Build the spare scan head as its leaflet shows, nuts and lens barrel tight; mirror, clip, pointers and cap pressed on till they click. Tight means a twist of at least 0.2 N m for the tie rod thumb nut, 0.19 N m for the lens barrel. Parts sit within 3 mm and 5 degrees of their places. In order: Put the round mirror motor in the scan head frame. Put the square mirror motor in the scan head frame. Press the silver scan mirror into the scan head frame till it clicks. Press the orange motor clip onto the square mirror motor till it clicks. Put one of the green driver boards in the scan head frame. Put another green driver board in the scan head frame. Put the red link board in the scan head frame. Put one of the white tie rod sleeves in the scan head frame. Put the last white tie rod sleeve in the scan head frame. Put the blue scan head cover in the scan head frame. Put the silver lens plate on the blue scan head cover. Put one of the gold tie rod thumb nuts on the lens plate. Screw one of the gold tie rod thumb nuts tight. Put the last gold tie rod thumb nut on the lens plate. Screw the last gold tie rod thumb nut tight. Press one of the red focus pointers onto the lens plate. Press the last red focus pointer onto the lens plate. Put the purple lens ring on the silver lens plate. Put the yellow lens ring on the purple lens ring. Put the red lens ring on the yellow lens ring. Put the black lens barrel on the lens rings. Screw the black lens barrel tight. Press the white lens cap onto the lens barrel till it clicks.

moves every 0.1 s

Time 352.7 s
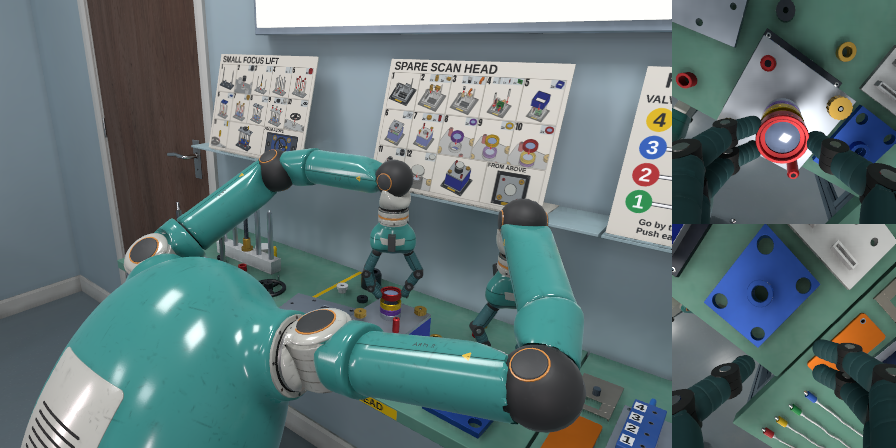C520 R571625435500600500600500508048t500467645i512532647m488532646e556591366 L528619481503600498598497482036t500527645i512474647m488474646e466568524

L500505500498500500500
L500505500
L500505500
L500505500
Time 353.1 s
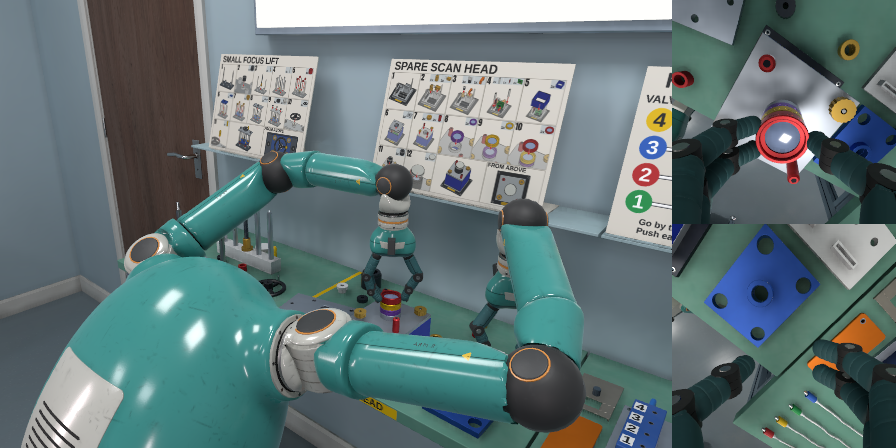C520 R571625435500600500600500508048t500467645i512532647m488532646e556591366 L528621481503600497598497482036t500527645i512474647m488474646e466569526

hold
L500502500
hold
hold
L500500500
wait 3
Lt500489497i500509498m500509498
L500501500t500495499i500504499m500504499
Lt500501500i500499500m500499500
L500502500t500502500i500498500m500498500
Lt500503500i500497500m500497500
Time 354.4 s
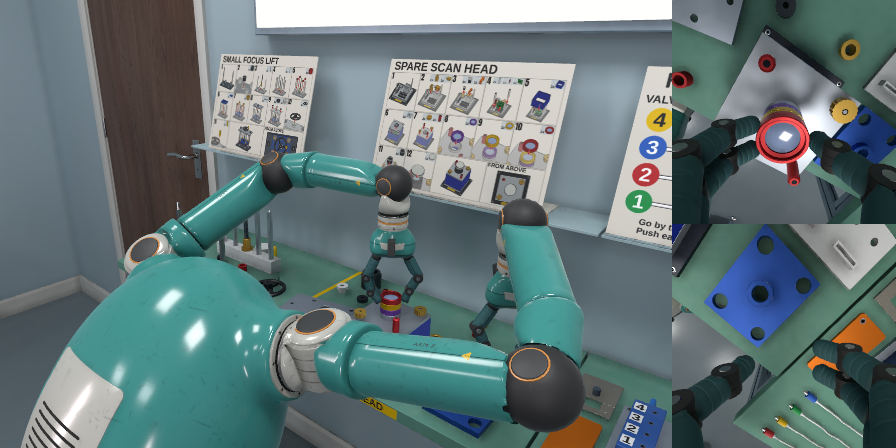C520 R571625435500600500600500508048t500467645i512532647m488532646e556591367 L528622481503600497598497482039t500529645i512472647m488473647e466569526

Lt500504500i500496500m500496500
Lt500510500i500490500m500490500
Lt500514500i500486500m500485500
Lt500512500
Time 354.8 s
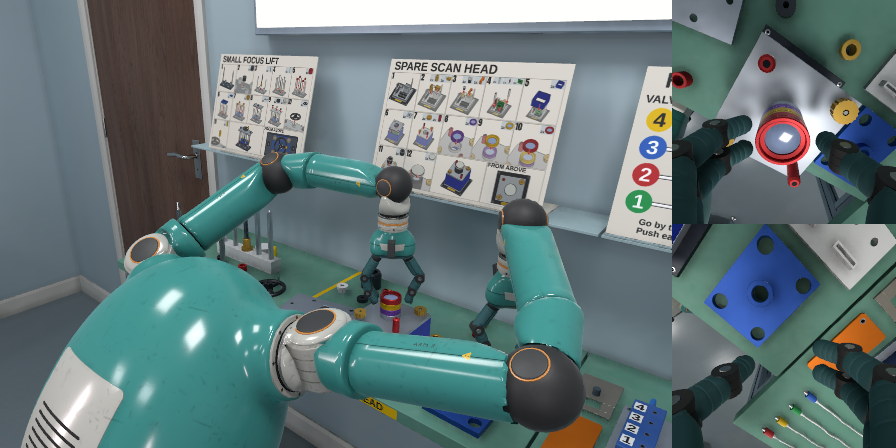C520 R571625435500600500600500508048t500467645i512532647m488532646e556591367 L528622481503600497598497482052t500535645i512466647m488466647e466570526

hold
Lm500497500
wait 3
L500499500
L500489501499499500500
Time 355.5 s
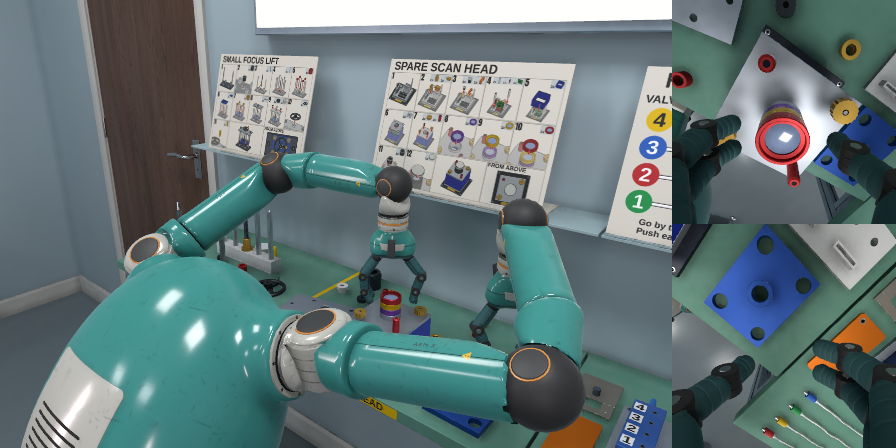C520 R571625435500600500600500508048t500467645i512532647m488532646e556591367 L528622481503600497598497482071t500545645i512457647m488456647e466570526

L500479504499497500500
L499485515498489500500
L499499527495479501500
L498509537493473501500
